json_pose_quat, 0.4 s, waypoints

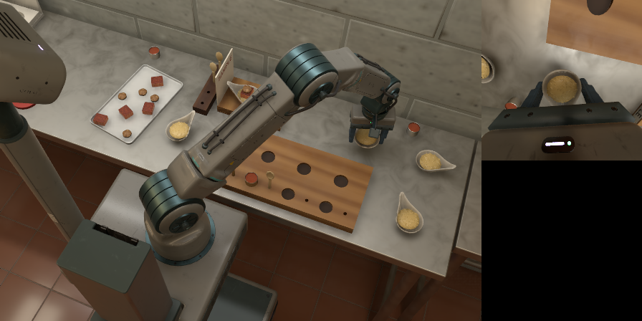R 539 -332 55, 0 -2 -100, -30 95 -2, 71. Base. Camera -364 -349 1279, 49 22 -85, 39 -92 -1
{"arm": {"position": [0.539, -0.332, 0.055], "rotation": [0.001, -0.152, 0.988, -0.009], "gripper": 0.071}, "base": [0.000, 0.000, 0.000]}

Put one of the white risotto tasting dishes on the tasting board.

{"arm": {"position": [0.457, -0.259, 0.084], "rotation": [0.001, -0.072, 0.997, -0.004], "gripper": 0.067}}
